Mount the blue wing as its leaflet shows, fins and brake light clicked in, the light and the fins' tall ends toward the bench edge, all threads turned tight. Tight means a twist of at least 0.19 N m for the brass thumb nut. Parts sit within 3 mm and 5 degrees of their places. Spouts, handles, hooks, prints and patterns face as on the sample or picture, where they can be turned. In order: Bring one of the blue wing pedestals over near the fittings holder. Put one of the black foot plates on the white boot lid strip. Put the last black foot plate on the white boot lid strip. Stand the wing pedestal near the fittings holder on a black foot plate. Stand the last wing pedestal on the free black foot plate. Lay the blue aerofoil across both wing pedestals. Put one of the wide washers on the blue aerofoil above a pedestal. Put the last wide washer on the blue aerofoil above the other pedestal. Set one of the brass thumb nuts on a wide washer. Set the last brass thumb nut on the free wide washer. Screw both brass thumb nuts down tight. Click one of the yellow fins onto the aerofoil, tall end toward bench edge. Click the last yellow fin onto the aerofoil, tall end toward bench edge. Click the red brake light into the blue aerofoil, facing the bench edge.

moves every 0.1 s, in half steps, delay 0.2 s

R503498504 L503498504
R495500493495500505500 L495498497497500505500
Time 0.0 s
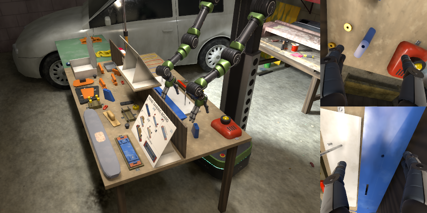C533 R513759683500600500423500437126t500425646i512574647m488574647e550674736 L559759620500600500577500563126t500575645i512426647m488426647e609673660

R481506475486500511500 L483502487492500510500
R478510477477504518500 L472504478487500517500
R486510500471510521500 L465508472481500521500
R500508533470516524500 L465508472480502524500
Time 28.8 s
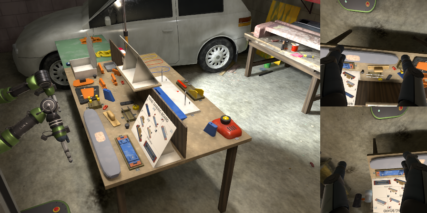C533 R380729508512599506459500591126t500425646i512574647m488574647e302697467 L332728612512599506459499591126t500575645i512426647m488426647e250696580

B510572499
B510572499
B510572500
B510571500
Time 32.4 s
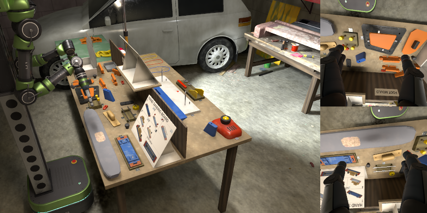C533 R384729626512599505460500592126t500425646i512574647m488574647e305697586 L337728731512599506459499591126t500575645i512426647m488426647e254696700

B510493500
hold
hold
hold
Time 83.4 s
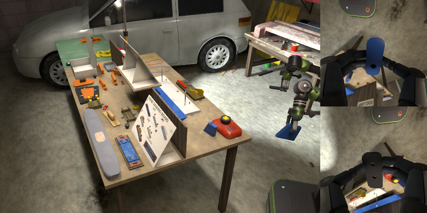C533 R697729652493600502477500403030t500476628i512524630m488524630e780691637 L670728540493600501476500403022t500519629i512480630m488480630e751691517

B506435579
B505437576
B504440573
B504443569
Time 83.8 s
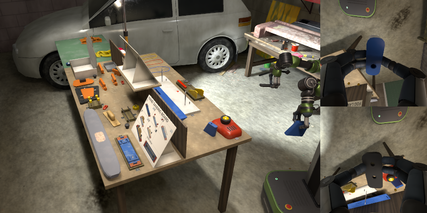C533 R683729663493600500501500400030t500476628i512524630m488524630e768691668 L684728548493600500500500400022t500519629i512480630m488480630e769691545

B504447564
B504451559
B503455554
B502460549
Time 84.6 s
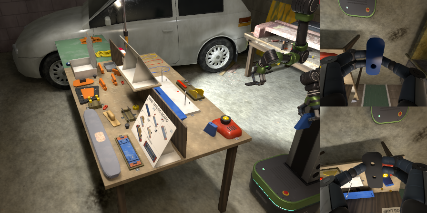C533 R660729672493600498536500407030t500476628i512524630m488524630e738691706 L701729565494600497535499406022t500519629i512480630m488480630e782691591

B500486517
B500492510
hold
hold
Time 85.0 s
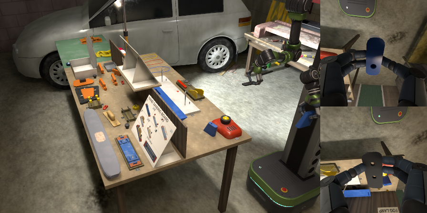C533 R655729673493600497543500409030t500476628i512524630m488524630e731691713 L704729569494600497542499409022t500519629i512480630m488480630e783691602

hold
hold
hold
hold
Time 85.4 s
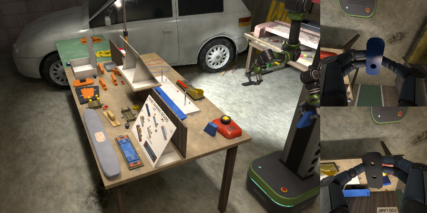C533 R655729673493600497543500410030t500476628i512524630m488524630e730691714 L704729569494600497543500410022t500519629i512480630m488480630e783691602

hold
B501496500
B503491500
B506485500
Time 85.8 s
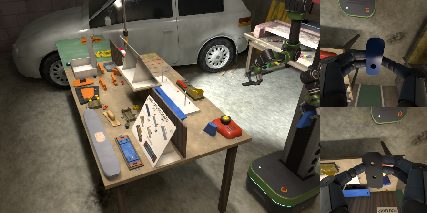C533 R655729673493600497543500410030t500476628i512524630m488524630e730691714 L704729569494600497543500410022t500519629i512480630m488480630e783691602

B508479499
B510473499
B512467499
B514462500
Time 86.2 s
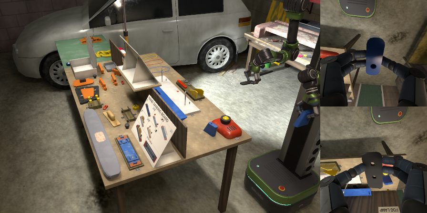C533 R651728676493600497543501410030t500476628i512524630m488524630e726691718 L700729573494600497543500410022t500519629i512480630m488480630e778691606

B516458499
B518453499
B519449499
B520445499
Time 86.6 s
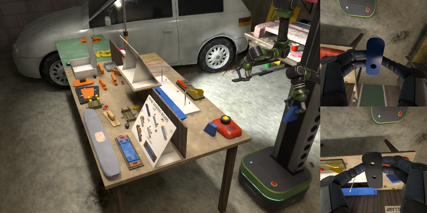C533 R639729689493600497543500410030t500476628i512524630m488524630e714691730 L688729585494600497542500409022t500519629i512480630m488480630e766691618

B521442498
B523438498
B524436499
B525433499
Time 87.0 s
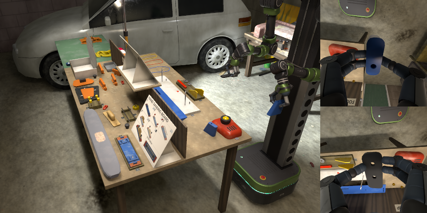C533 R622729706493600497542501409030t500476628i512524630m488524630e697691747 L670729602494600497542500409022t500519629i512480630m488480630e749691635

B525432498
B526430498
B526430498
B526429499
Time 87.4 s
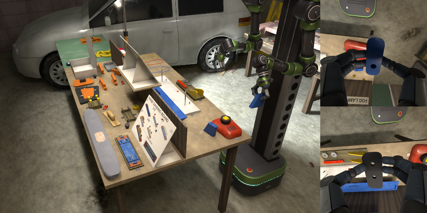C533 R600729728493600497542500409030t500476628i512524630m488524630e676691768 L648729624494600497542500409022t500519629i512480630m488480630e727691657

B526430499
B526431499
B525432498
B524433498
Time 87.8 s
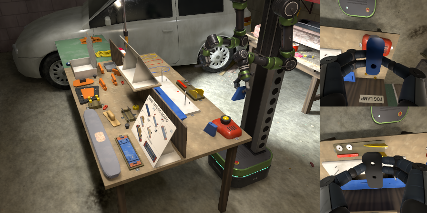C533 R577729752493600497542500409030t500476628i512524630m488524630e653691791 L625729647494600497541500409022t500519629i512480630m488480630e704691679

B524436498
B523439499
B521442499
B520445499
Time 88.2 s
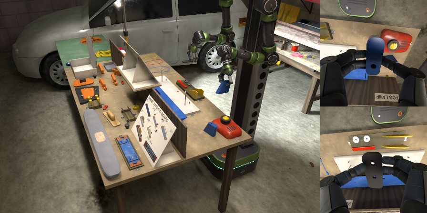C533 R556729774493600497541500409030t500476628i512524630m488524630e632691813 L603729669494600497541500409022t500519629i512480630m488480630e683691701

B519449499
B517453499
B515458499
B514463499
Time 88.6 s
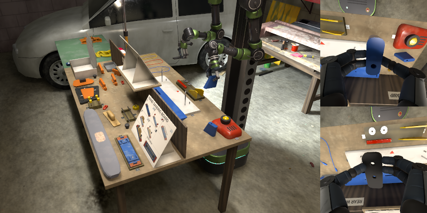C533 R538729793493600497541500409030t500476628i512524630m488524630e615691831 L585729688494600497541499409022t500519629i512480630m488480630e665691719

B512468499
B510474499
B508480499
B506485500
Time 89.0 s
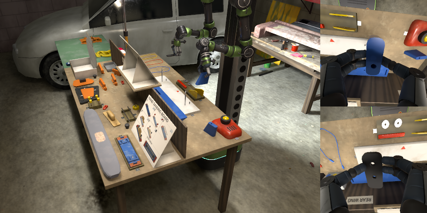C533 R526729806493600497541500409030t500476628i512524630m488524630e603691844 L573729701494600497540499408022t500519629i512480630m488480630e653691731

B503491500
hold
hold
hold
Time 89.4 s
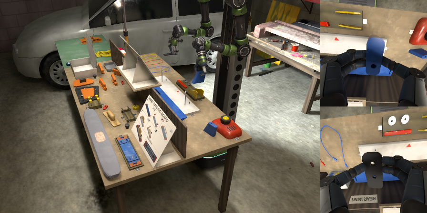C533 R521729811493600497541500409030t500476628i512524630m488524630e598691849 L567729706494600497540499408022t500519629i512480630m488480630e648691736

hold
hold
hold
R496516490502500500500
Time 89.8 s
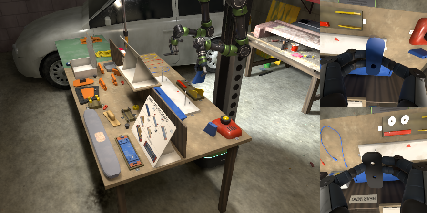C533 R522729810493600497541500409030t500476628i512524630m488524630e598691849 L568729705494600497540500408022t500519629i512480630m488480630e648691736

R494536477506500501500
R491562459511500502500
R486582446514502502500 Li500508496m500507498
R483594438514502502500
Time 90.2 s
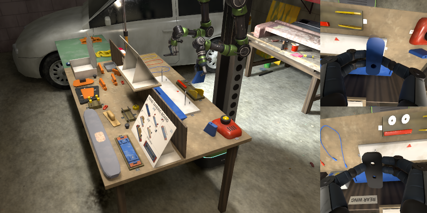C533 R521731809493600498541501409030t500476628i512524630m488524630e596691849 L568729706494600497540500408022t500519629i512480630m488480630e648691736

R483594436514502502500
R485582446513500502500
R489562459511500502500
R496538476
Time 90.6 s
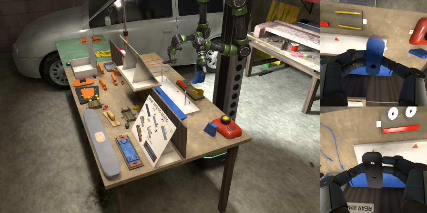C533 R518745800493599507540509409030t500476628i512524630m488524630e588693844 L568729705494600497540500408022t500519629i512480630m488480631e648691736

hold
hold
R502500500
hold
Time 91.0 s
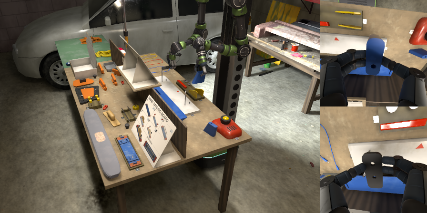C533 R517753795492599512539514409030t500476628i512524630m488524630e583694839 L568729705494600497540500408022t500519629i512480630m488480631e648691736

hold
hold
R486500511
R471500521
R459502532
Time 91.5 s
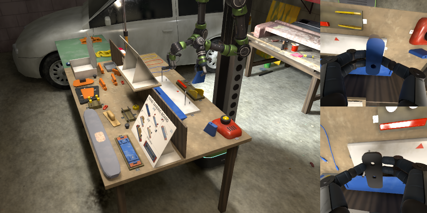C533 R517753795492599512540514409030t500476628i512524630m488524630e583694839 L568729705494600497540500408022t500519629i512480630m488480631e648691736

R454502536
R459508532
R468514526
R480512516
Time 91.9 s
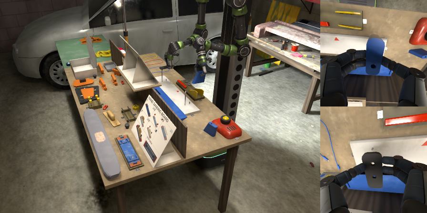C533 R511754798492599511540514409030t500476628i512524630m488524630e583694838 L568729705494600497540500408022t500519629i512480630m488480631e648691736

R492508510
R499502504498500500500
Lt500491496m500508496
hold
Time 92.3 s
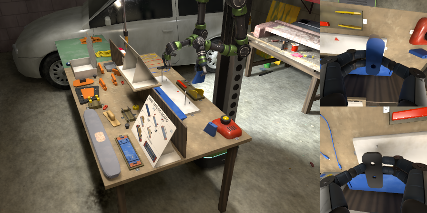C533 R507756802492599511540514409030t500476628i512524630m488524630e582694837 L568729705494600497540500408022t500519629i512480630m488480631e648691736

R502498500
R502500500
R502504500
R502510502
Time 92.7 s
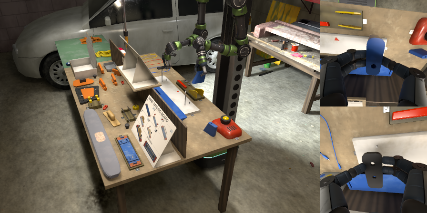C533 R507756802492599511540513409030t500476628i512524630m488524630e582694837 L568729705494600497540500408022t500519629i512480630m488480630e648691736

R502512502
R502510502
hold
hold
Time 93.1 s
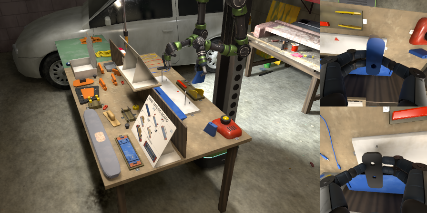C533 R507757802492599511540513409030t500476628i512524630m488524630e582694837 L568729705494600497540500408022t500519629i512480630m488480630e648691736

hold
R502512502
R502524502
R502538502
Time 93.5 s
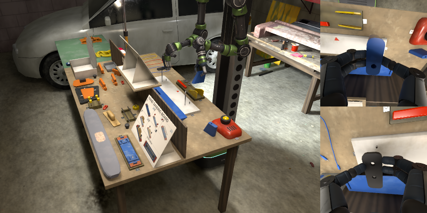C533 R507758802492599511540513409030t500476628i512524630m488524630e582694837 L568729705494600497540500408022t500519629i512480630m488480630e648691736

R502548502
R502552502
R502554502
R502556502
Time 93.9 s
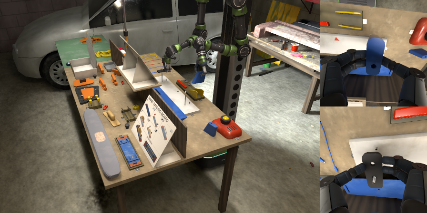C533 R507764802492599511540513409030t500476628i512524630m488524630e582694836 L568729705494600497540500408022t500519629i512480630m488480630e648691736

R502556502
R502556500
R502554500
R502552500
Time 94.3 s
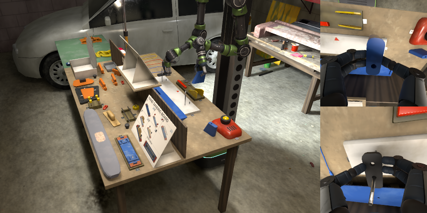C533 R507774802492599511540513409030t500476628i512524630m488524630e580694835 L568729705494600497540500408022t500519629i512480630m488480630e648691736

R502546502
R502532502
hold
hold
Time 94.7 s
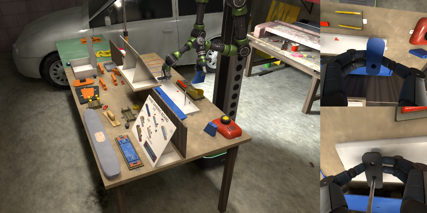C533 R507782802492599511540513409030t500476628i512524630m488524630e578694832 L568729705494600497540500408022t500519629i512480630m488480630e648691736

hold
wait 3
R500502502
R500506500502500500500
R500510500
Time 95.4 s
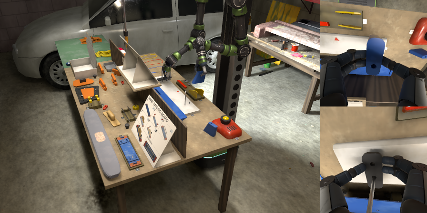C533 R507783802492599511540513409030t500476628i512524630m488524630e577694832 L568729705494600497540500408022t500519629i512480630m488480630e648691736

R502512500
R502514502
R502512502
R502512502
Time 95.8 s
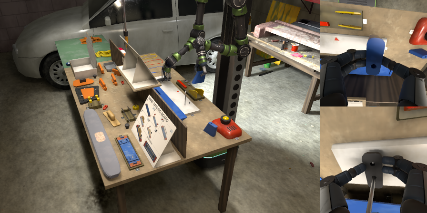C533 R507785802493599512540514409030t500476628i512524630m488524630e576694831 L568729705494600497540500408022t500519629i512480630m488480630e648691736

R500512500
R500512500
R502512502 Li500507497
R502512502
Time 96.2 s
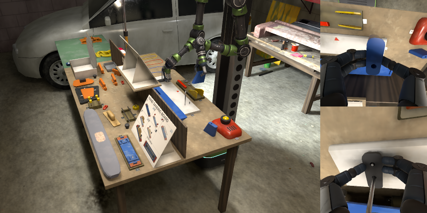C533 R507787802492599512540514409030t500476628i512524630m488524630e575694830 L568729705494600497540500408022t500519629i512480630m488480630e648691736

R502512502
hold
R502498502
hold
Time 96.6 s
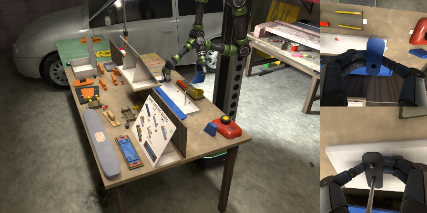C533 R507789802492599512540514409030t500476628i512524630m488524630e574694829 L568729705494600497540500408022t500519629i512480630m488480630e648691736

hold
hold
hold
hold
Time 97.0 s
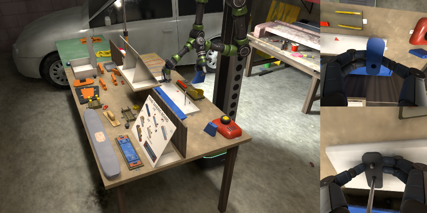C533 R507789802493599511540513409030t500476628i512524630m488524630e574694829 L568729705494600497540500408022t500519629i512480630m488480630e648691736

Rt500510495i500493497m500493498 L498498498494492511500
R502496500t500504498i500497499m500497499 L491498493490482524500
R502482500t500499500i500501500m500501500 L475498484488464535500
R502466500t500498500i500502500m500502500 L461498476489448541500
R502444502t500497500i500504500m500504500 L450498470491436544500
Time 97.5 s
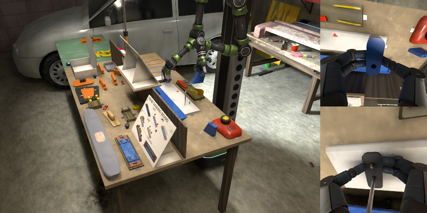C533 R507789802492599512540514409031t500476628i512524630m488524630e574694829 L566729704487599493545500411022t500519629i512480630m488480630e649691736

R500430502t500496500i500505500m500505500 L443498465496430545500
R500430502t500494501i500506500m500506500 L443500463502430546500
R500440502t500494501 L445498463506430546500
R502460502i500503501 L451498466510432545500
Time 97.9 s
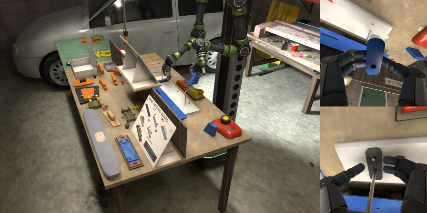C533 R507780802492599511540514409038t500472628i512528630m488528631e577694832 L558729699468593481572511431022t500519629i512480630m488480630e647691737

Rt500497501 L458498471514432544500
R502492502 L467500475518434544500
L478498479521436541500
L487498484527438538500
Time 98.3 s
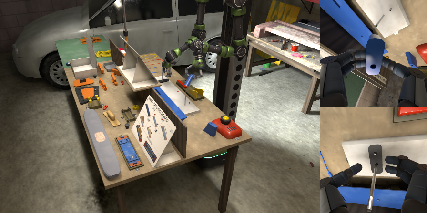C533 R507774802492599511540514409047t500467629i512532631m488532631e579694834 L549729694455585472587534463022t500519629i512480630m488480630e642692737

L496498487530440535500
L504498489532440535500
L511498492534440533500
L515496495536442530500
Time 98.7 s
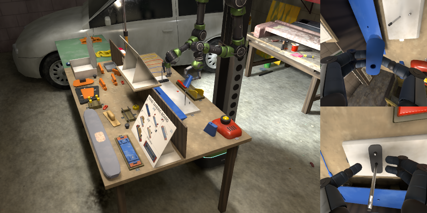C533 R507774802492599512540514409048t500467630i512532631m488532631e579694834 L547729691448579467584555499022t500519629i512480630m488480630e640693739

L515498495537442526500
L515500495539442524500
L516502497540442521500
L522510498544442517500
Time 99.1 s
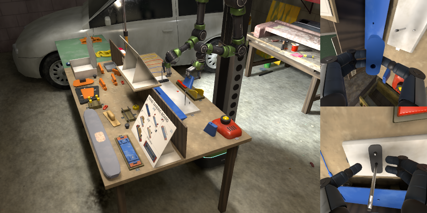C533 R507774802492599512540514409048t500467630i512532631m488532631e579694834 L548729689447577465568564537022t500519629i512480630m488480630e641692742

L529520501545440513500
L539536505548438506500
L548554510547438502500
L559574514548436494500
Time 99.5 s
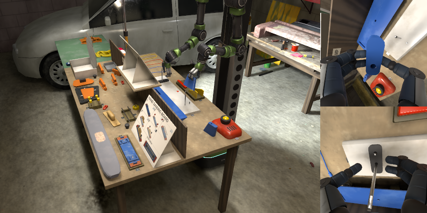C533 R507774802492599512540514409048t500467630i512532631m488532631e579694834 L552731689451581467544556570022t500519629i512480630m488480630e640692744

L568592519547436490500
L575604524546434484500
L579610525544434482500
L582612526539434481500
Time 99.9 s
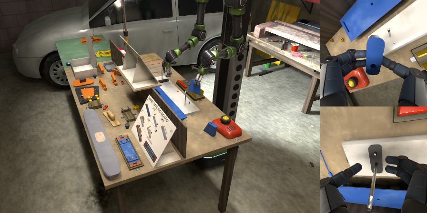C533 R507774802492599512540514409048t500467630i512532631m488532631e579694834 L561744691464590474516533593022t500519629i512480630m488480630e640691748

L582614526537434479500
L577614525533436480500
L569610523529440479500
L551596515525456477500
